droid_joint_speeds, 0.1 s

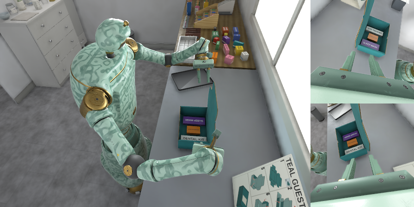R joints 67 39 -23 72 139 -128 -17, 584 -272 200, 5 72 -70, 100 -7 0, 39. L joints 57 30 -18 97 123 -121 5, 553 168 198, 14 -69 -71, -98 -21 1, 40. Torso joints 265. Base. Camera 510 -737 927, -20 67 -72, 98 21 -7

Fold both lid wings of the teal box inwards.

[0.39, -0.36, -0.09, -0.94, 0.21, -0.38, -0.43, 0.65, 0.16, -0.22, 0.08, -0.59, 0.18, -0.13, -0.57, 0.64, 0.004, 0.000, 0.000, 0.00]
